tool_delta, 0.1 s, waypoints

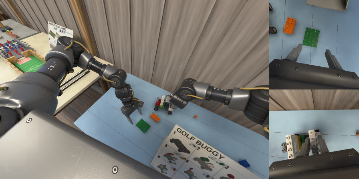R 255 629 399, 17 87 47, 94 0 -33, 26. L 9 637 293, 32 90 -30, -68 0 -73, 74. Base. Camera 717, 0 78 63, 100 0 0

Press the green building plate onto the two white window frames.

R522511462500500500500 L520489532500500500507 B500500500
